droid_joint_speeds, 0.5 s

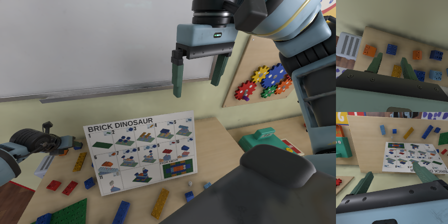R joints 141 48 -72 112 -57 115 -105, 368 -226 432, 0 0 -100, 0 100 0, 110. L joints 102 34 -93 69 -110 52 30, 697 240 56, 46 -11 -88, -22 -98 1, 51. Torso joints 426. Base. Camera 179 -40 563, 67 -36 -65, -47 -88 0

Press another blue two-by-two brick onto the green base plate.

[0.00, 0.00, 0.00, 0.00, 0.00, 0.00, 0.00, 0.00, -0.03, -0.14, 0.05, -0.28, 0.07, -0.10, -0.19, 0.53, 0.000, 0.000, 0.000, 0.000]
